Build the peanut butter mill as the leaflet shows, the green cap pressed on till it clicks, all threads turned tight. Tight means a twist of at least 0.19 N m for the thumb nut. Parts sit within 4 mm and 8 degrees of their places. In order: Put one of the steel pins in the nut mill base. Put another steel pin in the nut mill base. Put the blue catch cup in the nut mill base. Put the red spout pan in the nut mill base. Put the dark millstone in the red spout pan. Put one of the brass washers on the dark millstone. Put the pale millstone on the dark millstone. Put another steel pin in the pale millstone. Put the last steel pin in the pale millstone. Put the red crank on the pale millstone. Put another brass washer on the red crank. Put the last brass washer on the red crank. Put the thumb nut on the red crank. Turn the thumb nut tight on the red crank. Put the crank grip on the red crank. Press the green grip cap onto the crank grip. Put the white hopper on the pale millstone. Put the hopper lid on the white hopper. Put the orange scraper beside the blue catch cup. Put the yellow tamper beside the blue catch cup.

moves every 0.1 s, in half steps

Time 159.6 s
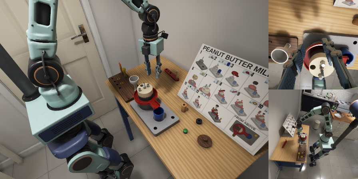C541 R506619408500600500580500441044e446488382

R550546588501448498500
R550548588501444498500
R550548588501442498500
R550548588503442499500
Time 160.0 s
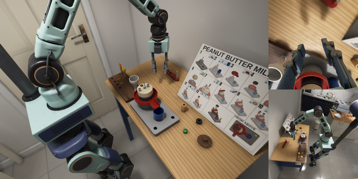C541 R516630428500600499598500478044e460499392

R548546587503444499500
R549546585501444498500
R550546588501448498500
R549548585503452499500
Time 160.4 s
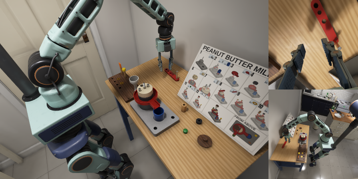C541 R526639447499600499598501518044e471516400

R543546575504460497500
R536540561502470496500
R526530542501480498500
R514524525501488498500
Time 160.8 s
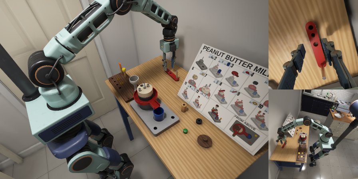C541 R533648458499600499593501538044e477532407

R506514510
hold
hold
hold
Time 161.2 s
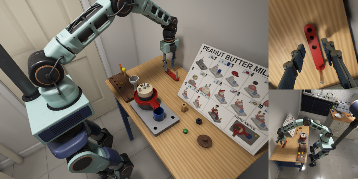C541 R533649459501600500592500539044e478534408

hold
R501510498
R501522498
R501532498
R500534500
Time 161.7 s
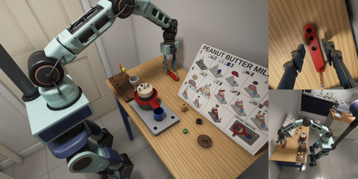C541 R534653459501600500592499539044e479536409

R500528500
R500516500
R500508500
hold
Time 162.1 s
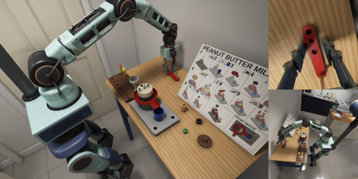C541 R533657459501600500592500539044e479539409

hold
R500498500502498501477
hold
R500500500500500500500
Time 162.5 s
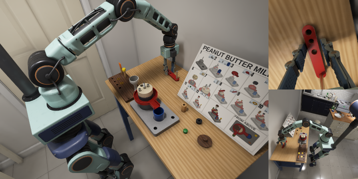C541 R534657459500600501592500540033e480538409

hold
hold
hold
hold
R500500500500500500490
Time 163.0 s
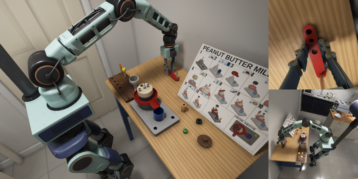C541 R533657459500600500592499539028e479538409

hold
hold
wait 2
R500486500500502500500
R497470496500506500500
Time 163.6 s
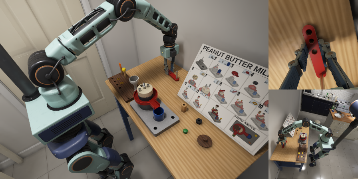C541 R533656459500600500592500539028e479538409

R491442487500516500500
R482422473500524500500
R472414457500530500500
R464418443499534502500
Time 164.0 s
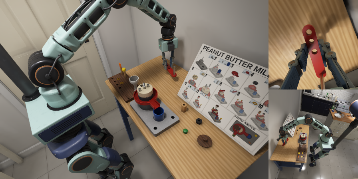C541 R530641453501600501597499523028e474523404

R459428435497536501500
R456434428497540501500
R450438426499544502500
R451442424499546502500
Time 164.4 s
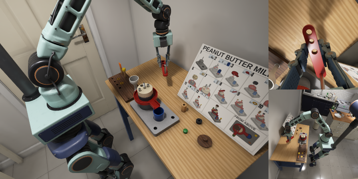C541 R520627438502600501600498494028e463504395

R451444424498546504500
R450444421498546504500
R452446422497546501500
R452446422497546501500
